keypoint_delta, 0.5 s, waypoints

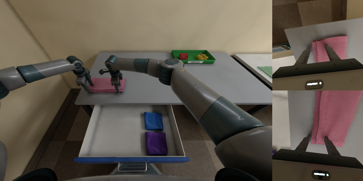R -140 594 540, 0 99 11, 0 -11 99, 63. L -367 595 538, 0 99 11, 0 -11 99, 65. Base. Head 0 49. Camera 1421, 0 75 66, 100 0 0

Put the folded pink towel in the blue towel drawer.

R500510500500500499500500499 L500509500501500500501501500 B500500500
